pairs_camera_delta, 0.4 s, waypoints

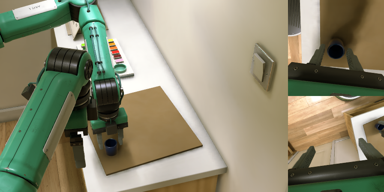R -144 107 911, 1 79 62, -13 -61 78, 110. L -108 151 1303, 1 78 62, 95 -20 23, 54. Camera 974, -1 -79 -62

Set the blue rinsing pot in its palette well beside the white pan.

R: rotation rx=+0.0 ry=+0.0 rz=-0.1 | L: position x=+0 y=+5 z=+4 rotation rx=+0.0 ry=+0.0 rz=-0.1
